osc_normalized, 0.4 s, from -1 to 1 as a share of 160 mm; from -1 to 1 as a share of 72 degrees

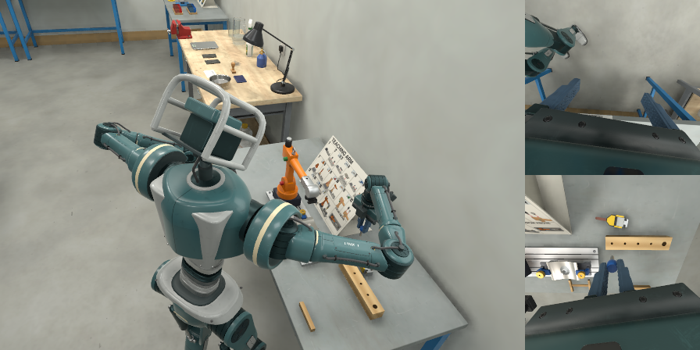R 474 -344 1011, 1 0 -100, -40 -92 0, 17. L 300 343 930, 0 0 -100, 71 70 0, 110. Base. Camera -506 -524 1956, 66 42 -62, 57 -82 5

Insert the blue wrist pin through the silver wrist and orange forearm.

[0.302, 0.442, 0.359, 0.004, -0.001, 0.082, 0.99, 0.000, 0.000, 0.000, 0.000, 0.000, 0.000, -1.00, 0.000, 0.000, 0.000]
